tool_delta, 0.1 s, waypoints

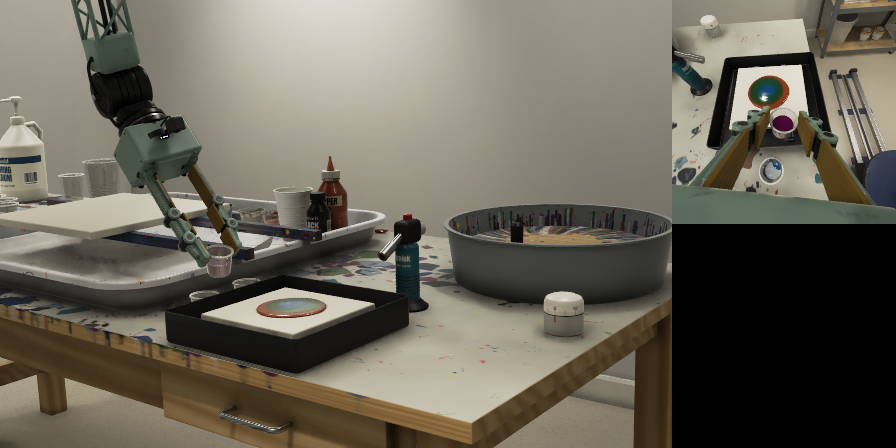R -215 311 1532, 50 76 -42, -74 12 -66, 51. Base. Camera 1236, -1 18 98, 100 4 0

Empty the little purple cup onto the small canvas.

R544448560494488520498 B500500500
